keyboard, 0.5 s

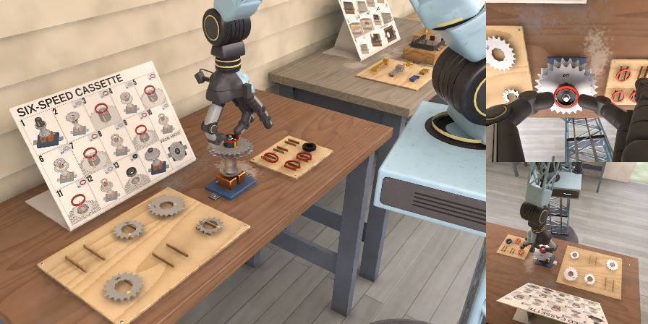R -32 556 1097, 2 100 -1, 65 -1 76, 35, tips 0 -31 158, 30 113 166, 0 27 160, -30 113 166. Camera 693, 0 50 87, 100 0 0

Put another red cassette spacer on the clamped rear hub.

> f13 x15
